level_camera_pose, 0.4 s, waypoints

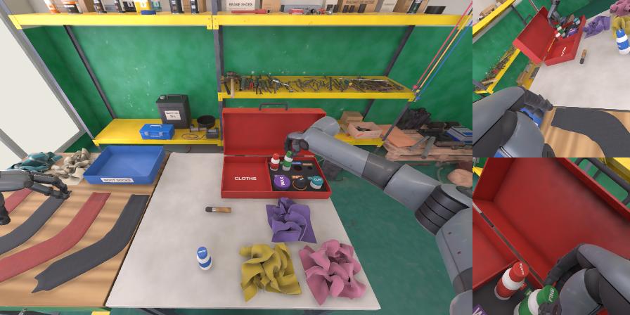R 243 515 601, -4 100 3, -25 -3 97, 19, tips 16 29 123, 25 66 124, 6 65 124, -14 43 57. L -530 406 260, -1 100 0, -72 -1 -69, 96, tips 17 13 122, 29 -106 123, 6 -107 125, -18 -107 121. Base. Head 0 42. Camera 1462, 0 67 74, 100 0 0
R561629400496600503475497597019t500500500i500500500m500500500r500500500 L368602315499600500428499431096t500500500i500500500m500500500r500500500 B500500500 E500500

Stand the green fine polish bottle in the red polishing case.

R561629400496600503475496597005t502516495i499490497m500493497r500500499 L367602315 E499500
